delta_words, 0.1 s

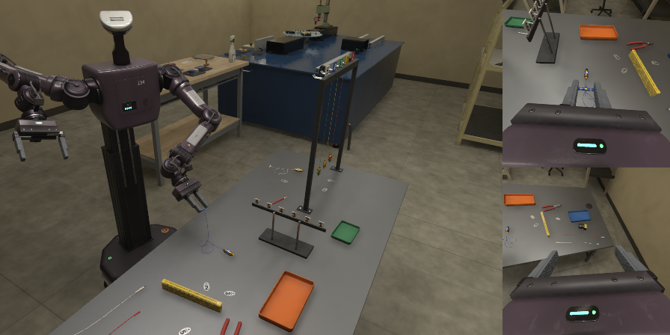R -629 514 968, 43 61 -66, -67 -28 -69, 110. L -170 815 1136, 67 56 -49, -58 0 -81, 29. Base. Camera 979, 2 48 87, 100 -3 0

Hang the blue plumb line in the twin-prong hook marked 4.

R right 0 L right 11 up 33 near 10 tipright 1 close 10 B500500500
